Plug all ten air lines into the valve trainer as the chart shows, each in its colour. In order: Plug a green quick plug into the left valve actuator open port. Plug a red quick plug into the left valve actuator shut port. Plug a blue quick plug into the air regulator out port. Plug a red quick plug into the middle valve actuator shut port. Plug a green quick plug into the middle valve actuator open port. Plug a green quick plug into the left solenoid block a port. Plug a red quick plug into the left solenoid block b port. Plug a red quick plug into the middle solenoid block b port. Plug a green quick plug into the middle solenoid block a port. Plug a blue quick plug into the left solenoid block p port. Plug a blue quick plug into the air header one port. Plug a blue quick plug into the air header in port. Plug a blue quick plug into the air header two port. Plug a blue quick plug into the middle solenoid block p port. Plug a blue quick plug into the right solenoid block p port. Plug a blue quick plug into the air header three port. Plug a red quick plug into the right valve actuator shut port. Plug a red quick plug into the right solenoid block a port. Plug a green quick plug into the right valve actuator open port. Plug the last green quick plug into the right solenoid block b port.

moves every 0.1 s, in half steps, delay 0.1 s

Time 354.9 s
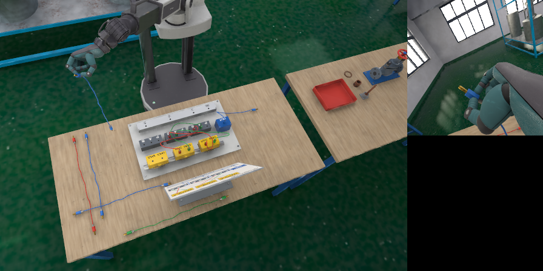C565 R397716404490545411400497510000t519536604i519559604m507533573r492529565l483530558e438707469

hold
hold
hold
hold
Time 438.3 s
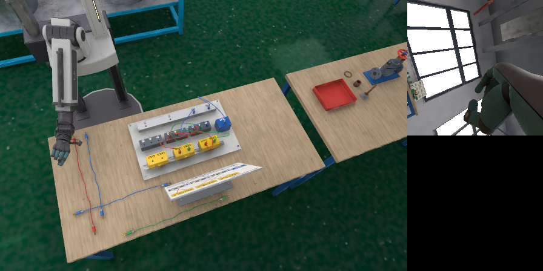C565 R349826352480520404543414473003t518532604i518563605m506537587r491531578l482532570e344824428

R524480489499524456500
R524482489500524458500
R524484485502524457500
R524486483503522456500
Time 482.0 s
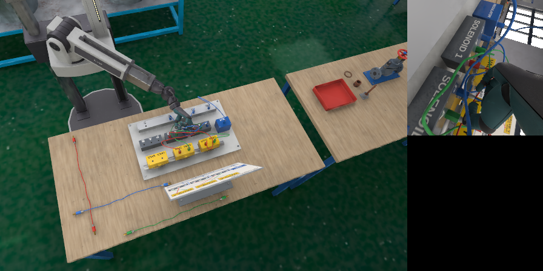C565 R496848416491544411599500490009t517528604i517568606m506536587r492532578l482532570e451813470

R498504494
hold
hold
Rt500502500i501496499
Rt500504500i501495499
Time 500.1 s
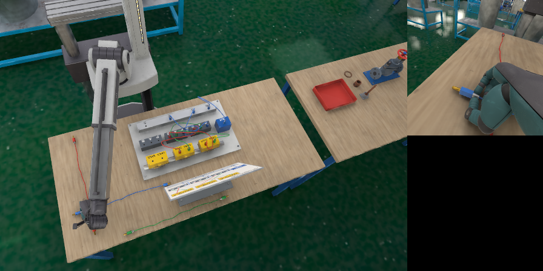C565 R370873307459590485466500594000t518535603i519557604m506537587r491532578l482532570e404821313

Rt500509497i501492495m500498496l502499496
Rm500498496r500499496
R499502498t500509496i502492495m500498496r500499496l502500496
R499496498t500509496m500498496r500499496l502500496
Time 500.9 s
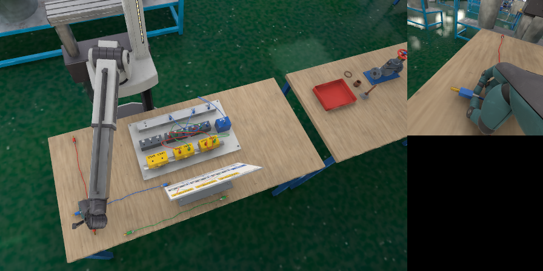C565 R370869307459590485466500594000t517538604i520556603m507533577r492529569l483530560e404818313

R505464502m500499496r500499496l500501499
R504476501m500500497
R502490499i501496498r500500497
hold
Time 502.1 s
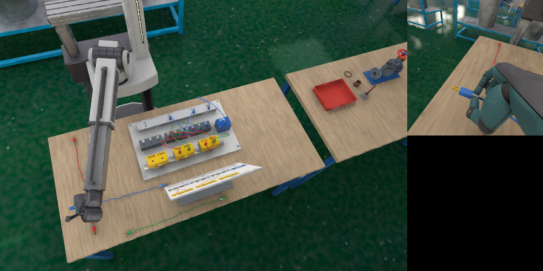C565 R366851313459589480467506594000t517537604i520556603m507532573r492529566l483531558e401801321

R456440561494504500500r500501498
R453446564496506501500
R453450564496506501500t501505497i500495497
R452454566496506501500t501506497i500494497m500500498l501500500
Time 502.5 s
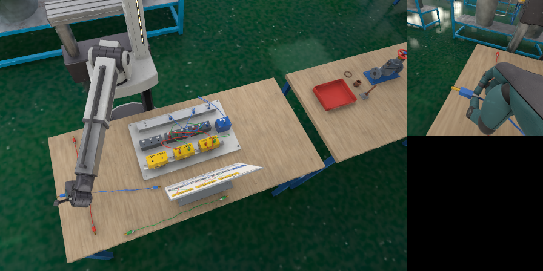C565 R357839326458588478470510595000t517537604i520556603m507532573r492529565l483531558e392790335

R450458567498506501500t501505497i501495497r499500498
R448460568498508501500t501506497l501500499
R448462568499508503500t501507496i501494496m500500499
R446464568499508503500t501508496i501493496r500500498
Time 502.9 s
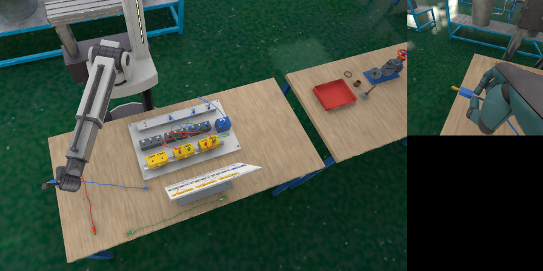C565 R346830340457587478475512596000t517537604i519556603m507532571r492529565l483531557e383782350

R443466567499508503500t501509495i501492496
R441470566501508502500t502510494i502492495m500500499
R439472562503508501500i502492495
R437478557503506503500
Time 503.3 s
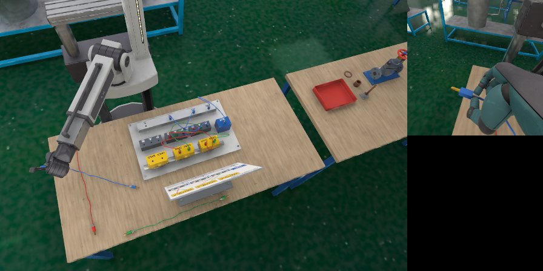C565 R334824355455587480480512597000t517538604i522555603m507532570r492529564l483531557e372776362

R440488539505504502500
R446496522509502501500
R466500506
Rt502506497i496495497
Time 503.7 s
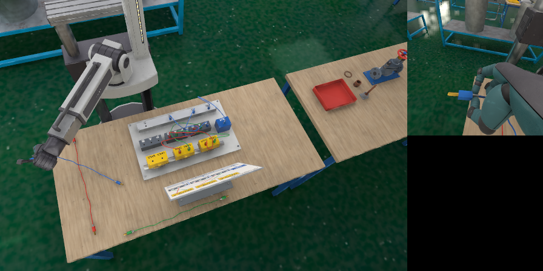C565 R323822361455588484482508598000t516538604i524554603m507532570r492529564l483531557e363776365

Rt502504498i496497498
Rm500500501l500500501
Rm500500502r499500499l501500502
hold
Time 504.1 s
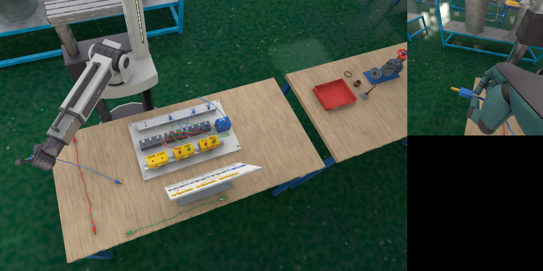C565 R323822361454588484482508598000t517538604i520556603m507532571r492529564l483531557e363776365

hold
R502498499
R503486497495502498500
R505476496489502493500
R511478500486506486500
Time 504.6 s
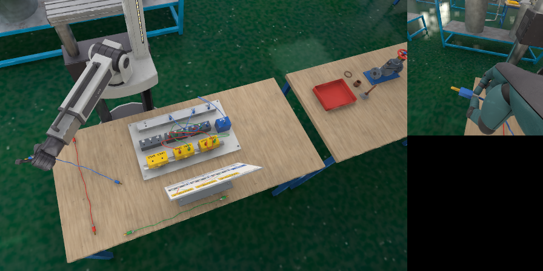C565 R323820361455588483482511598000t517538604i520556603m507532572r492529565l483531557e363773366

R514486503487508481500
R511494502491504488500
R506498500496502495500
hold
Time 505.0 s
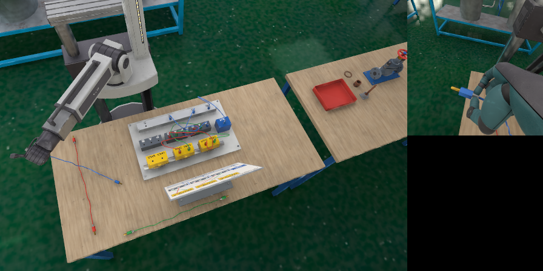C565 R325818361463590477487520597000t517538604i520556603m507532572r492529565l483531557e361768369

hold
hold
B500501500
B500506500
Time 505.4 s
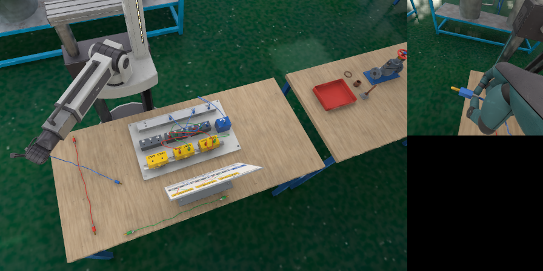C565 R326818361463590477488520597000t517538604i520556603m507532572r492529565l483531557e361768369

B500514500
B501525500
B501535500
B501545500
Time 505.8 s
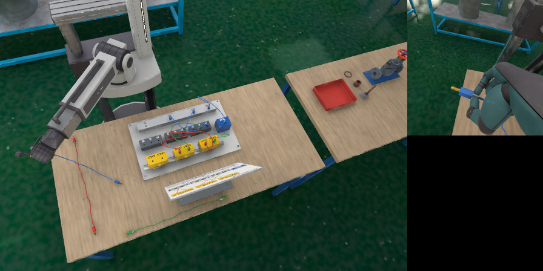C565 R334818364463590477488520597000t517538604i520556603m507532572r492529565l483531557e370768372

B500553500
B500559501
B501564501
B501568500
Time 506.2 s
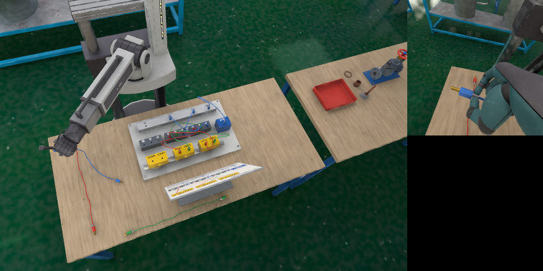C565 R357818373463590477488520597000t517538604i520556603m507532572r492529565l483531557e393768380

B501570500
B501569500
B501567500
B501563500
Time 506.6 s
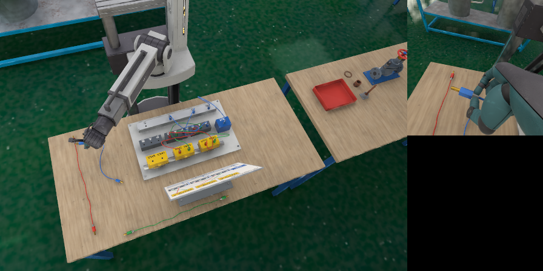C565 R385818383463590477488520597000t517538604i520556603m507532572r492529565l483531557e420768390

B500558500
B500551500
B500543500
R497502497 B501533501
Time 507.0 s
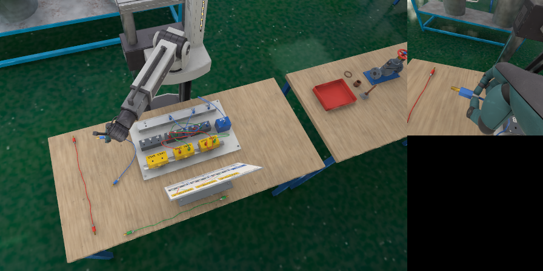C565 R405818391463590477488520597000t517538604i520556603m507532572r492529565l483531557e440768398

B501523501
B500512500
hold
hold
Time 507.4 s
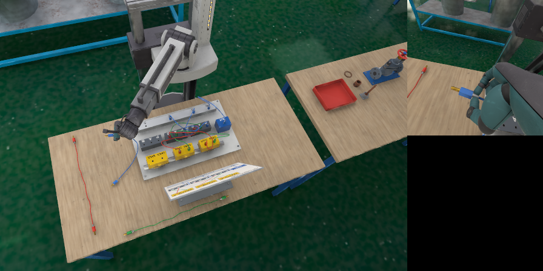C565 R411818393463590477488520597000t517538604i520556603m507532572r492529565l483531557e446768400

hold
hold
R513504506493504488500
R523510511486510473500
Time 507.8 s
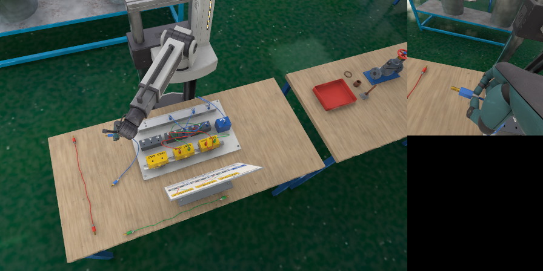C565 R412818393466591476489522597000t517538604i520556603m507532572r492529565l483531557e445768401

R533514516483514464500t501505497i501495497r500501499
R540518517481514460500t501506496i501494496r500500499
R545522518483514457500t501507496i501493496m500500499l501500500
R548524517483514457500t502508496i501492496r500500498
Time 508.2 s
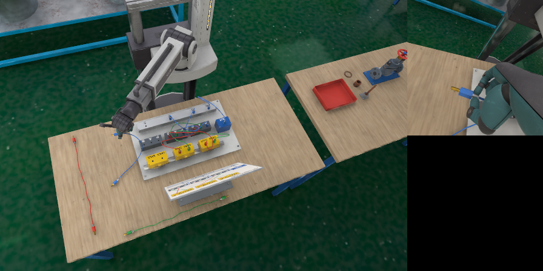C565 R420822396488593466507535593000t517538604i520556603m507532572r492529565l483531558e440766409

R550522516484514455500t502509495i501492495
R552522515486514454500t502510495i501491495m500500499
R554520515486514454500t502510494
R554520515486514454500
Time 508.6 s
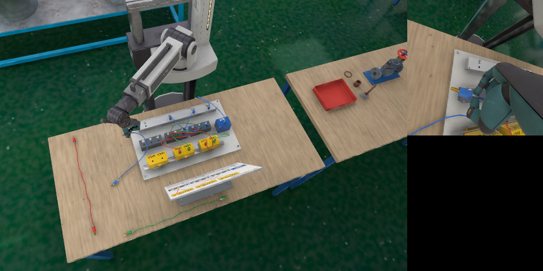C565 R432827399512589455529540587000t516538604i522555603m507532570r492529564l483531557e435769418

R554518515488514453500
R553514513488514453500
R553514511489514453500
R550514508490514455500
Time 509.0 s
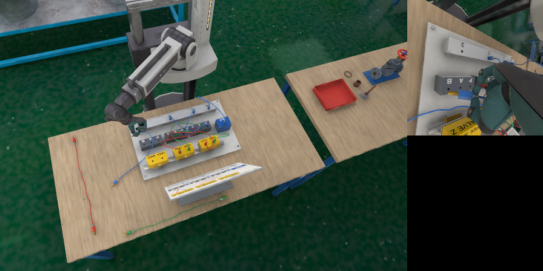C565 R444829402533576445550535579000t516538604i523554603m507532570r492529564l483531557e431777426

R546514505490514455500
R544516505492516454500
R542518504494516453500
R542520504496514453500
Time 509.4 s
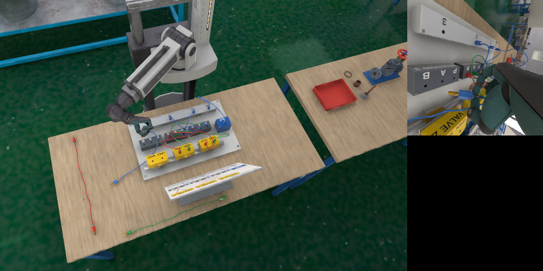C565 R454832403548559436568520570000t516538604i523555603m507532570r492529564l483531557e428788433

R544526503497512456500
R544532503501510461500
R539534501502506471500
R530530500504500482500
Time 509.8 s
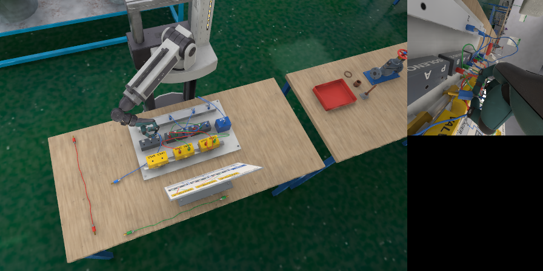C565 R462837403558545431576501565000t516538604i523555603m507532570r492529564l483531557e429802436

R519518500
Rt502507496i498494496
R502502499500500500500t502505498i497496498
Ri498496497m500500501
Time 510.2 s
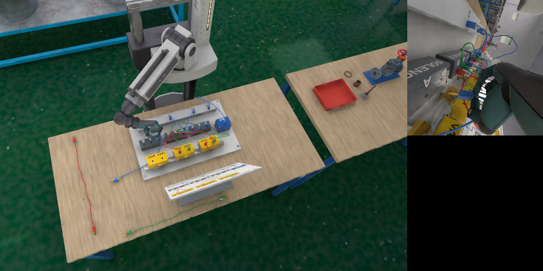C565 R465839404560543432576498565000t516538604i521555604m507532570r492529564l483531557e430806435

R501500497r499500499l500500502
Rm500501502
R501502497502500499500
R502508499502500495500
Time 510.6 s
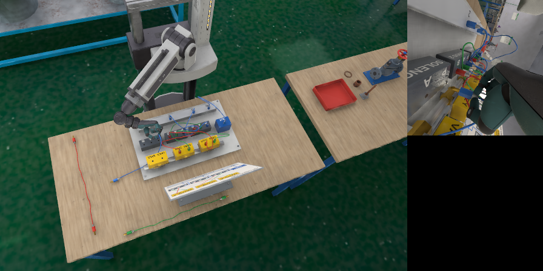C565 R465840403560543432576497565000t517537605i520555603m507533572r492529564l482530558e430806435

R502512499505500492500
R502514499507500489500
R502514499507500489500
R502514499
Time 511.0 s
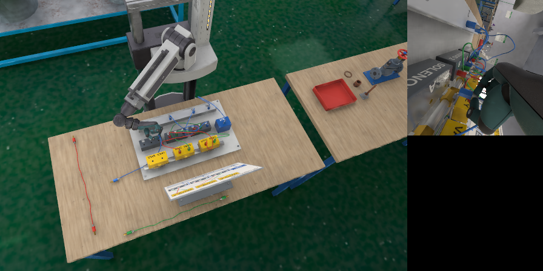C565 R465842404563541434575489565000t517537605i520555603m507533572r492529564l482530558e428811434

R500512500
R499510498
R501510497
R501510497
